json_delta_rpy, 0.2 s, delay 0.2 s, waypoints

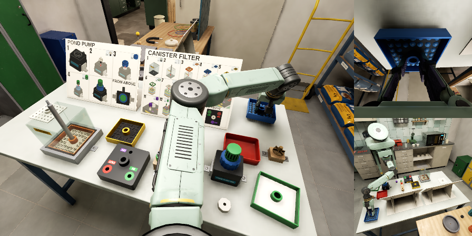R 844 -401 57, 45 -18 -87, 37 93 0, 29. Base. Head 0 44. Camera 239 0 556, 72 0 -69, 0 -100 0

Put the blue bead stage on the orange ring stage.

{"arm": {"position": {"x": -39.1, "y": 13.3, "z": 79.8}, "rotation": {"roll": -0.1, "pitch": 0.0, "yaw": 7.7}, "grip": 0.01}}
